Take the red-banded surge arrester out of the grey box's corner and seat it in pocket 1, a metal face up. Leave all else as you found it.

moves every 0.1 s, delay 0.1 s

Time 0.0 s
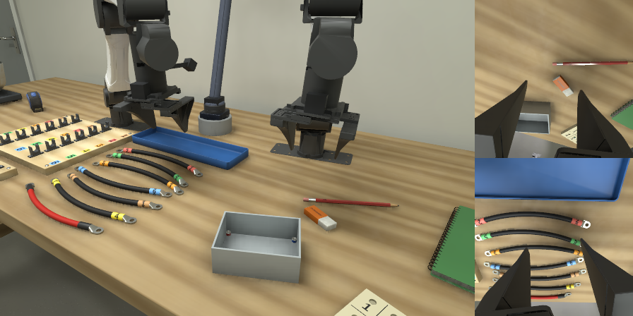C524 R462563421502600502593499462075 L534562386498600500592502462075

hold
L496501495499499499500
L489504486498498498500
L478506476497496497500
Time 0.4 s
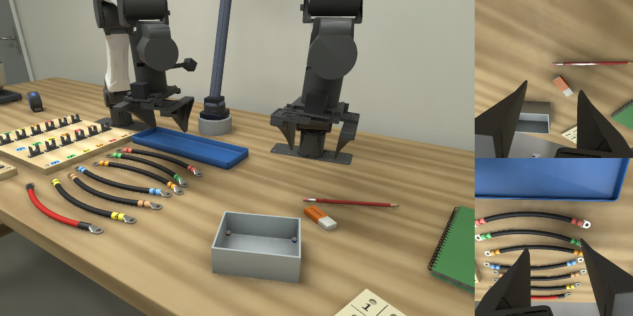C524 R462563421502600502593499462075 L533562386498600500592502461075

L464509466497493497500
L454509460496491496500
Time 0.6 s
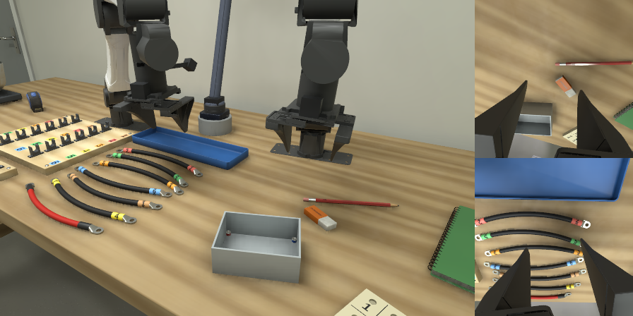C524 R462563421502600502593499462075 L531563384499600502592501461075

L448509460497488495500
L445510461498487494500
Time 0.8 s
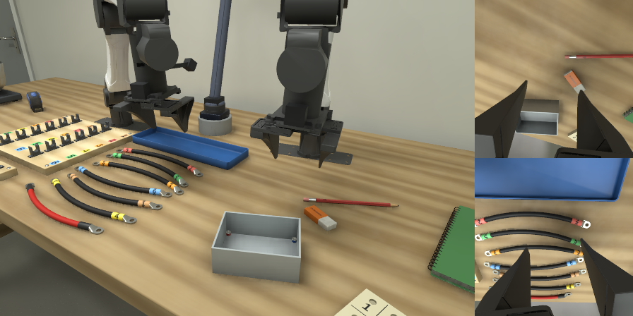C524 R462563421502600502593499462075 L524564380500600502593500463075

L443512461498485494500
L444514462498485494500
